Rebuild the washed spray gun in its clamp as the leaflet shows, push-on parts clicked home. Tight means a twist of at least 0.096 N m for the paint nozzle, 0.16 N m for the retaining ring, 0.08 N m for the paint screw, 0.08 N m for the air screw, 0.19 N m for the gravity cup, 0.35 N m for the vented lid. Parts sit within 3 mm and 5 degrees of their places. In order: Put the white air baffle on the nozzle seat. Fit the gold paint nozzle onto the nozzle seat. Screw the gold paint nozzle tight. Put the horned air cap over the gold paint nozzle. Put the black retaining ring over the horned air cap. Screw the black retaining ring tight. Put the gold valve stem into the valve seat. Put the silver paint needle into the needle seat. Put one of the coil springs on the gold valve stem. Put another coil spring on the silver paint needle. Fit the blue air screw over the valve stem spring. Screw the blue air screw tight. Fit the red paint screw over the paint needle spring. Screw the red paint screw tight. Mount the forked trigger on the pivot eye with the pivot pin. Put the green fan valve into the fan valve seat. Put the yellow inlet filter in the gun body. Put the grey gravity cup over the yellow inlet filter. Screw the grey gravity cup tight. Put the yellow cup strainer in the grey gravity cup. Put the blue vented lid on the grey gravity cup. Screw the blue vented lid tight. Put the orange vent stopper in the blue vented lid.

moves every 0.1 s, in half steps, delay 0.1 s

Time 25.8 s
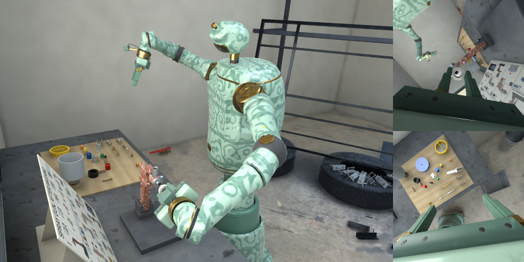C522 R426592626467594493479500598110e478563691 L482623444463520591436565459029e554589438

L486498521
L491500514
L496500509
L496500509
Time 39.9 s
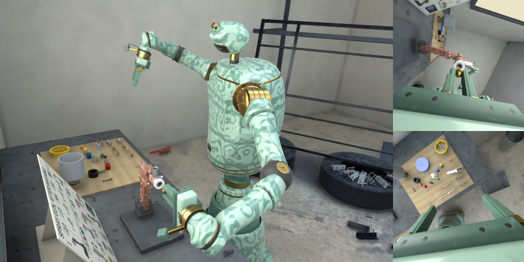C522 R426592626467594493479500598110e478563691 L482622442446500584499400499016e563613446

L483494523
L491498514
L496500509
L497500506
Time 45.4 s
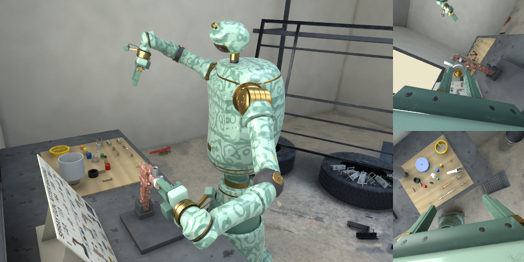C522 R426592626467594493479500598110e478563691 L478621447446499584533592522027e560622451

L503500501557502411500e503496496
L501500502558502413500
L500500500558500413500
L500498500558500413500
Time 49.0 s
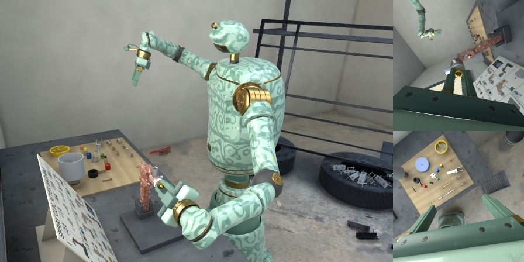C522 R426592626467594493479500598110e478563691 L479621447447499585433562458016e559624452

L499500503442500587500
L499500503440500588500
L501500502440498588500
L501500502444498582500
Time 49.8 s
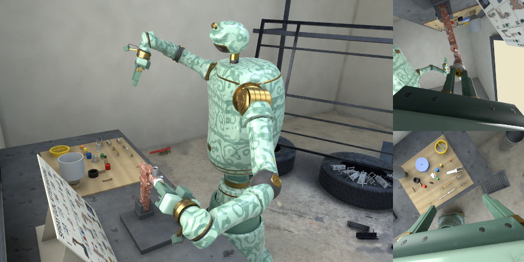C522 R426592626467594493479500598110e478563691 L479621447447499585427450454016e558624453

L499500503500500500511
hold
hold
hold
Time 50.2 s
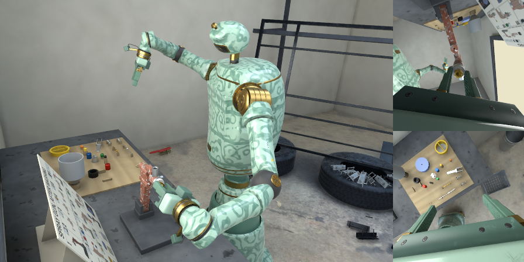C522 R426592626467594493479500598110e478563691 L478621447447500585427450454027e558625453

L502498499514500479500
L502498499536500445500
L500500500553500420500
L500500500558500413500
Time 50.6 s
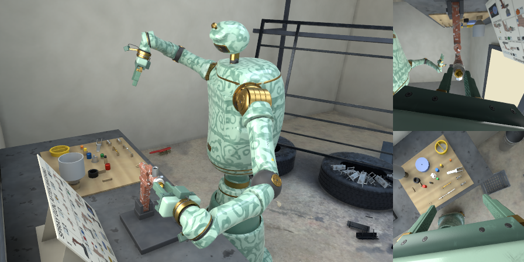C522 R426592626467594493479500598110e478563691 L478621447447500584416491447027e559624452

L502500499559500410500e498500501
L502498499560502412500
L500498500558502413500
L500500500557500411500
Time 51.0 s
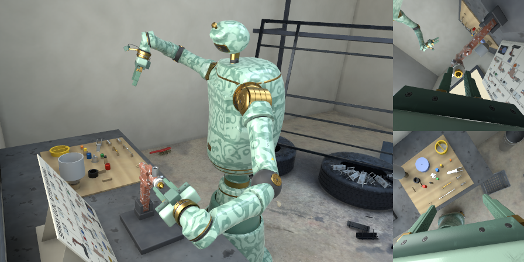C522 R426592626467594493479500598110e478563691 L478621447447499585436566461027e559623452

L500500500557500411500
L501498502558500413500e503502501
L500498500558500413500
L500500500558500413500
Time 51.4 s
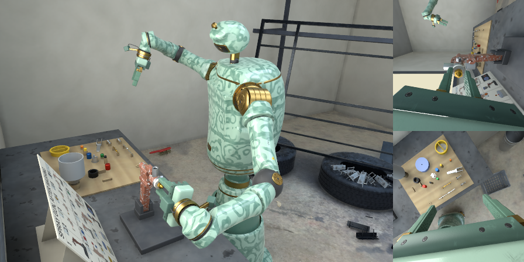C522 R426593626467594493479500598110e478563691 L478621447447500585496600498027e559623452

L502500499558500413500
L503500501558500413500e502498499
L501500502558502413500
L500498500558502413500
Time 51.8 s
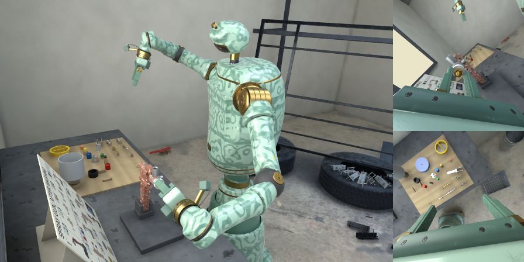C522 R426592626467594493479500598110e478563691 L478622447447499585558572537027e560622451

L502498499558500413500
L503500501559500410500e505498497
L501498502558500413500
L500498500558500413500
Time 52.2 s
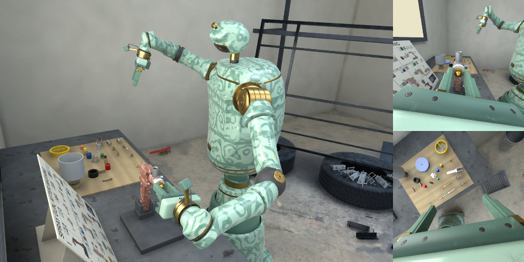C522 R426592626467594493479500598110e478563691 L478621447446500584584500554027e561621450

L502500499558502413500
L502500499558502413500e501494497
L500498500558500413500
L500498500558500413500
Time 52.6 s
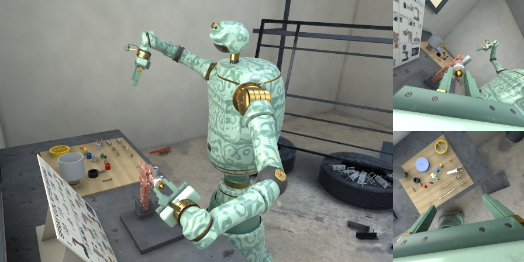C522 R426592626467594493479500598110e478563691 L478621447447500584559428537027e562619449

L503498501558500413500
L503500501558500413500
L500500500546500433473
L500500500520500469500
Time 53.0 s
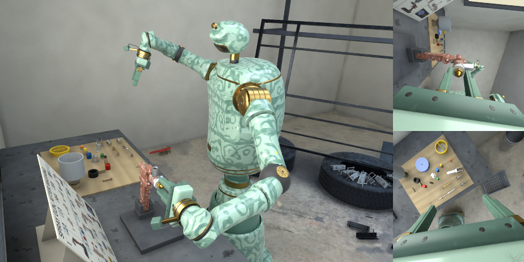C522 R426592626467594493479500598110e478563691 L479621447447499584503400501017e563616448

L500500500491500514500
L500500500464500555500e493514508
L500500500447500580500
L500500500442500587500
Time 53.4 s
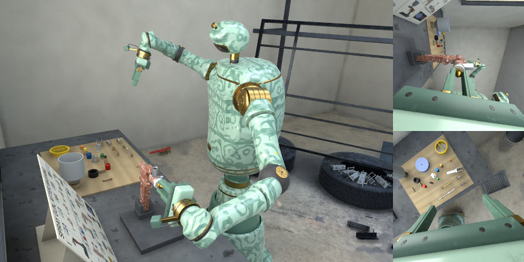C522 R426592626467594493479500598110e478563691 L479621447447499585535409521016e562617449

L500500500440498588500
L500500500442498587500e495514507
L500500500442498587500
L498500501440498588500
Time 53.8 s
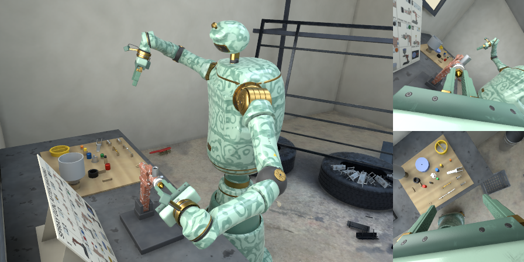C522 R426593626467594493479500598110e478563691 L479621447447499585580466550016e561620450

L499500503440498588500
L499500503440498588500e497512506
L501500502442498587500
L499500503442498587500
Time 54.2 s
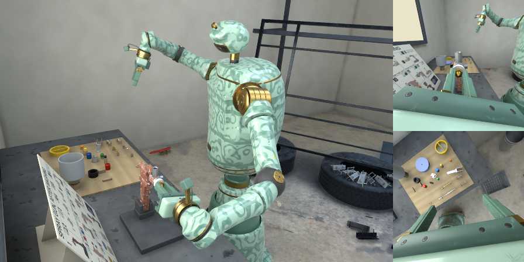C522 R426593626467594493479500598110e478563691 L478621447447499585575545548016e560621451

L499500503440498588500
L499500503440498588500e496508505
L499500503440498588500
L499500503442500587500
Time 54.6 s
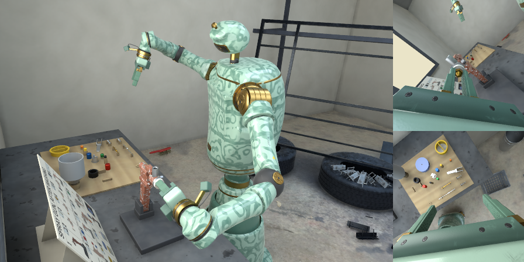C522 R426592626467594493479500598110e478563691 L478621447447499584524596516016e560622451

L499500503442500587500
L499500503440498588500e497510506
L499500503440498588500
L499500503442500587500
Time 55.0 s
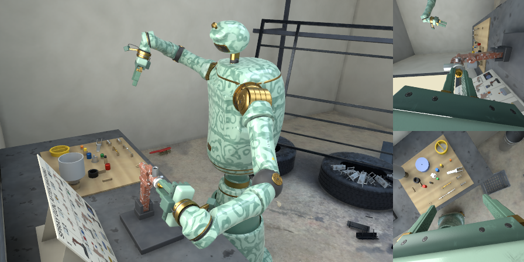C522 R426592626467594493479500598110e478563691 L478621447447500584458587474016e559623452

L499500503442500587500
L499500503442498587500
L499500503440498588500e498508505
L499500503440498588500
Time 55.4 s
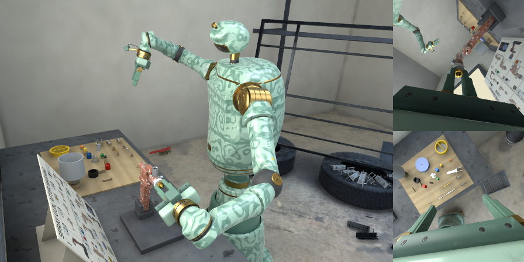C522 R426592626467594493479500598110e478563691 L478621447447499585418526449016e559624452

L499500503440498588500
L499500503442498587500
L499500503454500567500
L499500503478500532500
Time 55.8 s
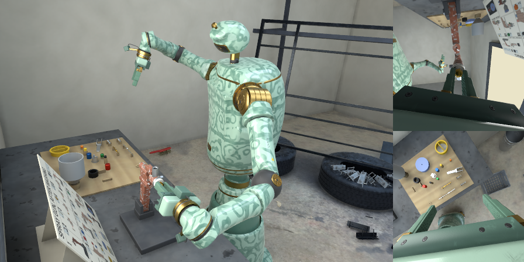C522 R426592626467594493479500598110e478563691 L478621447447499585425454452016e559624452

hold
hold
L499500503500500500511
hold
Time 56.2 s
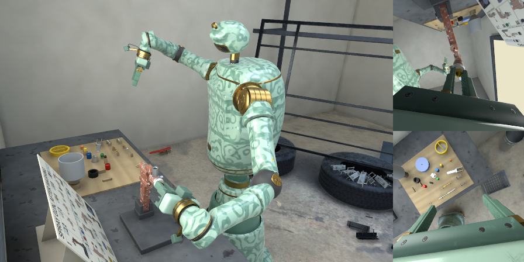C522 R426592626467594493479500598110e478563691 L478621447447499585427450454016e559624452

hold
hold
L502500499503500494500
L502500499521500464500e499504503
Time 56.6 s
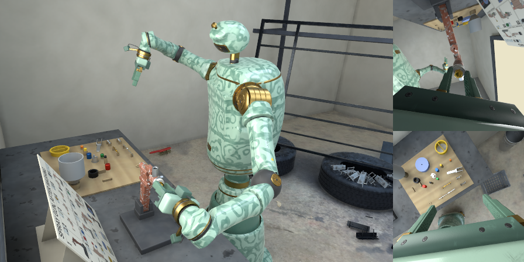C522 R426592626467594493479500598110e478563691 L478621447447499585426452453027e559624452

L500498500543500432500
L500498500553500420500
L500500500555500416500
L502500499555500416500
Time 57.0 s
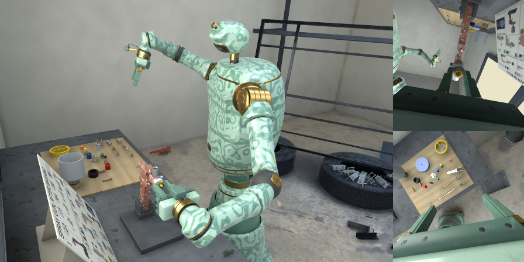C522 R426592626467594493479500598110e478563691 L478621447447500585417517447027e559624452

L502498499555500416500e499502503
L500498500555500416500
L501500502555500416500
L500500500554500419500
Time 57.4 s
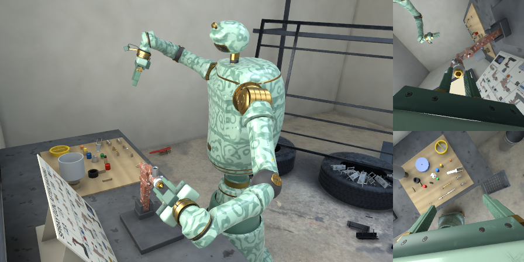C522 R426592626467594493479500598110e478563691 L478621447447500585450581468027e559624452

L500500500555500416500
L500498500555500416500
L501500502555500416500e501500497
L503500501554502419500
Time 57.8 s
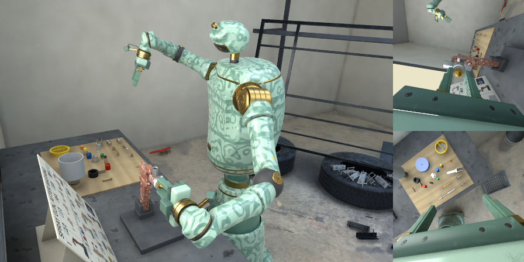C522 R426592626467594493479500598110e478563691 L478621447446500584511599507027e560623452

L502500499554502419500
L500498500553500417500e502498499
L501498502555500416500
L501500502555500416500
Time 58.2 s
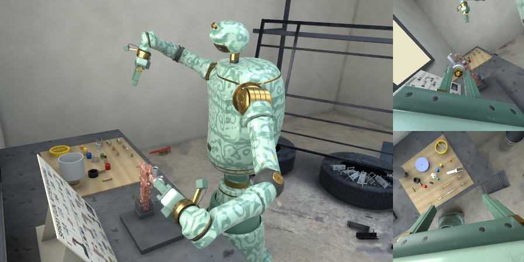C522 R426592626467594493479500598110e478563691 L478621447447499584565563542027e560622451

L502500499555500416500
L502500499555502416500e501496497
L500498500555502416500
L500498500555500416500
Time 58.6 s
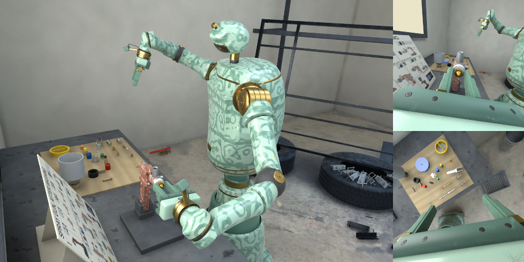C522 R426593626467594493479500598110e478563691 L478622447447500585584492553027e561621450

L503498501550500424473
L503500501532500454500
L500500500506500490500
L500500500477500533500
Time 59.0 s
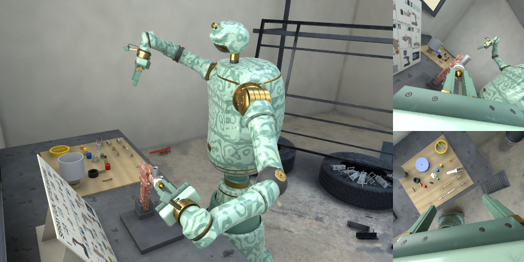C522 R426592626467594493479500598110e478563691 L478621447446500584574452547016e562620450

L500500500456500566500
L500500500447500580500e493512508
L500500500445498584500
L500500500445498584500
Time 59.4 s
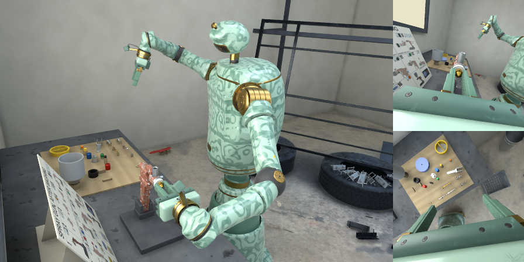C522 R426592626467594493479500598110e478563691 L478621447447499585583517552016e560621451

L500500500443498585500
L500500500445498584500
L501500502445498584500e497510506
L501500502443498585500
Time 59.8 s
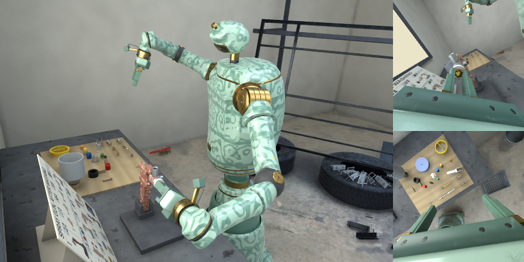C522 R426592626467594493479500598110e478563691 L478621447447499585549581532016e560622451

L501500502445498584500
L501500502445500584500
L501500502445500584500
L501500502443498585500e496508505
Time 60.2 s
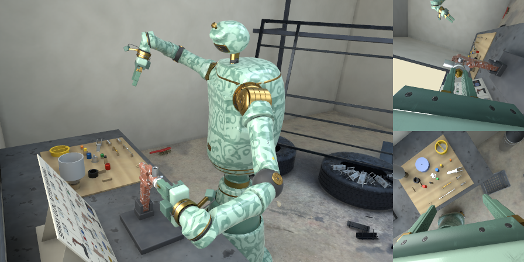C522 R426592626467594493479500598110e478563691 L478621447447499585487599493016e559623452

L501500502444498582500
L501500502445500584500
L501500502445500584500
L501500502445498584500e497508504
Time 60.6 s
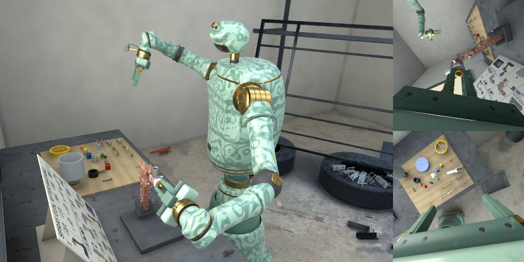C522 R426592626467594493479500598110e478563691 L478621447447499585433561458016e559623452

L501500502448498577500
L499500503465500550500
hold
hold
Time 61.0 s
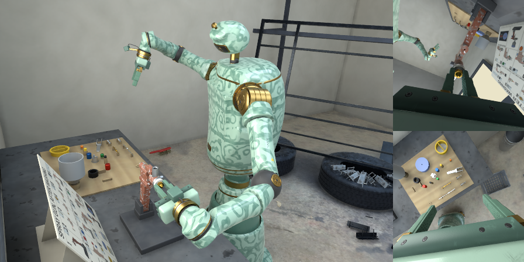C522 R426592626467594493479500598110e478563691 L478621447447499585417522448018e559624453

hold
L500498500498500501510
hold
hold
hold
